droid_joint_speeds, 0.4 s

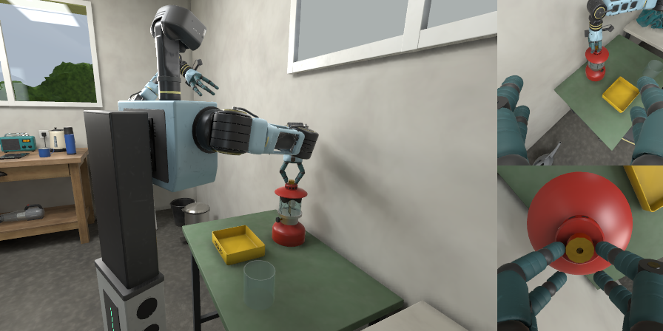R joints 79 12 -76 55 -105 93 98, 592 -86 286, 0 0 -100, -54 84 0, 30, tips 19 -23 131, 19 23 131, -19 23 131, -19 -23 131. L joints 107 69 -58 75 -54 101 -131, 469 340 675, 35 -71 -62, -92 -39 -7, 112, tips 19 66 131, 19 -66 131, -19 -66 131, -19 66 131. Torso joints 811. Base. Camera -348 -670 600, 72 65 -23, 67 -74 2

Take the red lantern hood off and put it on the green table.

[-0.01, 0.01, 0.02, 0.00, -0.02, 0.01, 0.55, 0.92, 0.000, 0.007, -0.001, 0.000, -0.007, 0.000, 0.000, -0.008, -0.001, 0.000, 0.006, 0.000, 0.00, 0.00, 0.00, 0.00, 0.00, 0.00, 0.00, 0.00, 0.000, 0.000, 0.000, 0.000, 0.000, 0.000, 0.000, 0.000, 0.000, 0.000, 0.000, 0.000, 0.000, 0.000, 0.000, 0.000]
